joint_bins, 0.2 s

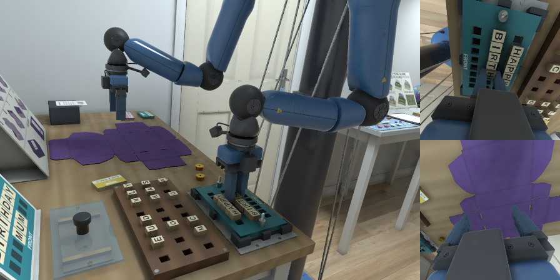R joints 10 9 104 0 -113 -10, 475 -283 111, 0 0 -100, 0 -100 0, 94. L joints -12 -22 119 0 -97 103, 295 172 22, 0 0 -100, 100 2 0, 19. Torso joints 790. Base. Camera 663 676 369, -47 -82 -33, -88 46 9

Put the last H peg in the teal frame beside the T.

128 128 128 128 128 128 255 128 128 126 128 130 128 92 128 128 128 128
